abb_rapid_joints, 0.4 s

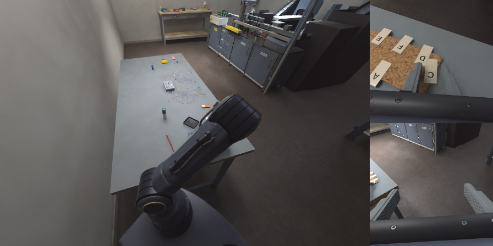R joints 36 -33 -15 133 60 53 73, 323 -333 294, 91 25 -34, 27 -96 2, 110. L joints -41 55 -49 121 159 38 26, 558 153 26, 79 -11 -60, -19 -98 -6, 31. Torso joints 496. Camera 32 50 658, 52 43 -74, 64 -77 0
T_ROB_R: MoveAbsJ [35.7,-33.3,-15.0,132.7,59.5,53.2,72.9], vmax, fine, tool0;
T_ROB_R: g_MoveTo 110.0;
T_ROB_L: MoveAbsJ [-41.0,55.4,-49.4,120.5,159.4,38.0,26.2], vmax, fine, tool0;
T_ROB_L: g_MoveTo 30.9;
Set_torso [495.7];

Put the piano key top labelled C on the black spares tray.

T_ROB_L: MoveAbsJ [-40.7,56.7,-49.5,120.3,159.3,39.2,26.8], vmax, fine, tool0;
T_ROB_L: g_MoveTo 25.3;
